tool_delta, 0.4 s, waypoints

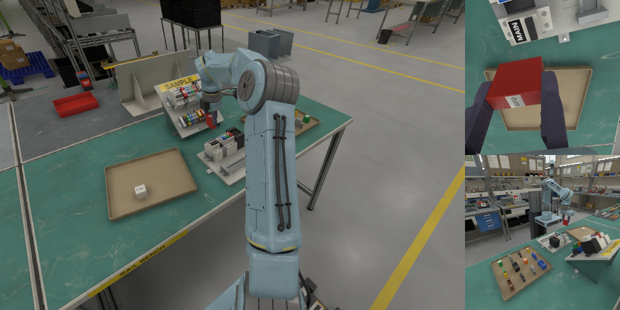R -68 448 703, 0 100 0, 61 0 -79, 43. Base. Camera 653, 0 66 75, 100 0 0

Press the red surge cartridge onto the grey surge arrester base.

R533495557500500498492 B500500500
